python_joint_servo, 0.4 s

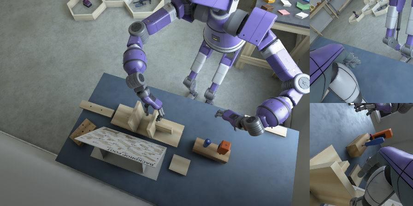R joints 108 27 -81 68 109 -57 -89, 638 -23 211, 49 13 -86, -35 93 -6, 45, tips 15 17 124, 22 76 126, 4 76 125, -12 76 122. L joints 66 68 -45 94 110 -86 -88, 408 309 122, 0 0 -100, 27 96 0, 96, tips 15 12 123, 21 -106 124, 4 -107 125, -13 -107 121. Torso joints 424. Base. Camera 888 270 1194, -29 -30 -91, -59 80 -8
right.servo_j([1.889, 0.468, -1.416, 1.195, 1.897, -0.993, -1.550])
right.gripper.move(0.045)
right.move_thumb(0.015, 0.017, 0.124)
right.move_index(0.022, 0.076, 0.126)
right.move_middle(0.004, 0.076, 0.125)
right.move_ring(-0.012, 0.076, 0.122)
left.servo_j([1.160, 1.185, -0.788, 1.639, 1.918, -1.506, -1.541])
left.gripper.move(0.096)
left.move_thumb(0.015, 0.012, 0.123)
left.move_index(0.021, -0.106, 0.124)
left.move_middle(0.004, -0.107, 0.125)
left.move_ring(-0.013, -0.107, 0.121)
torso.move(0.424)
base.move(0.000, 0.000, 0.000)

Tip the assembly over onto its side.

right.servo_j([1.884, 0.471, -1.414, 1.195, 1.897, -0.997, -1.557])
right.move_thumb(0.015, 0.016, 0.124)
right.move_index(0.022, 0.076, 0.125)
right.move_middle(0.004, 0.077, 0.125)
left.move_thumb(0.015, 0.011, 0.123)
left.move_index(0.021, -0.105, 0.124)
